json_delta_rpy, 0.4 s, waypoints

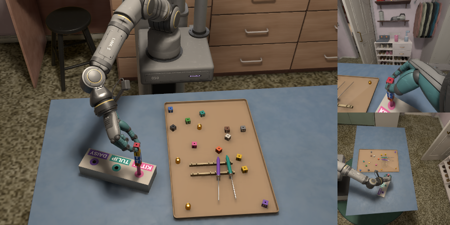R 653 -121 1010, 19 68 -71, 96 -27 0, 4, tips 13 27 104, 13 51 105, 6 37 55. Base. Camera 1356 -87 1852, -70 6 -71, 8 100 0

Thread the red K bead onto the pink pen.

{"arm": {"position": {"x": -0.1, "y": 0.1, "z": -10.1}, "grip": 0.00, "thumb": {"thumb_x": 0.2, "thumb_y": 3.0, "thumb_z": -1.0}, "index": {"index_x": 0.0, "index_y": -2.0, "index_z": -1.0}, "middle": {"middle_x": -0.1, "middle_y": 0.0, "middle_z": -0.1}}}
